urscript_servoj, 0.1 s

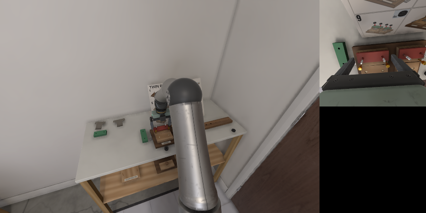R joints 9 36 2 92 -2 52 -6, 597 -74 68, 0 0 -100, -1 -100 0, 110. Torso joints 450. Base. Camera 16 123 677, 77 -25 -59, -31 -95 0
servoj([0.1540, 0.6325, 0.0323, 1.6054, -0.0275, 0.9000, -0.1004])
rq_move(0)
set_torso([0.450])
set_base([0.000, 0.000, 0.0000])

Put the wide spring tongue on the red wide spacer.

servoj([0.1461, 0.5994, 0.0349, 1.5784, -0.0243, 0.9503, -0.0928])
